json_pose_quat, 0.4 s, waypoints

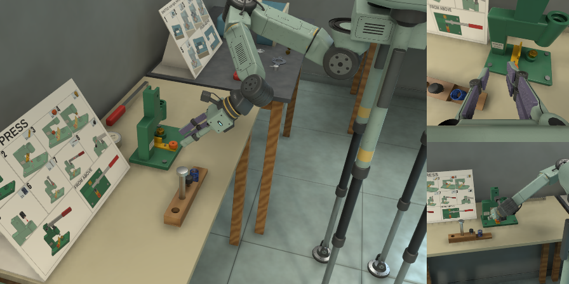R 622 347 93, 73 18 -66, 24 -97 0, 35. Base. Camera 299 1324 788, 20 -80 -57, -96 -27 4
{"arm": {"position": [0.622, 0.347, 0.093], "rotation": [0.048, -0.903, -0.109, -0.412], "gripper": 0.035}, "base": [0.000, 0.000, 0.000]}

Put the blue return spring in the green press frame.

{"arm": {"position": [0.586, 0.407, 0.086], "rotation": [0.092, -0.907, -0.290, -0.290]}}
